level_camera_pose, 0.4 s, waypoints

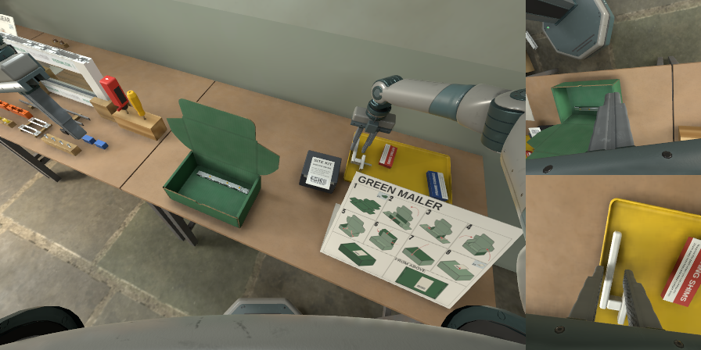R 365 705 596, 0 100 0, 95 0 -33, 30. L -421 400 383, 29 95 -12, -87 31 37, 0. Base. Head 0 56. Camera 738, 0 83 55, 100 0 0
R591676399500600500595500467030 L395600346529595488413531537000 B500500500 E500500

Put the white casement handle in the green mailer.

R593680399500600500595500467030
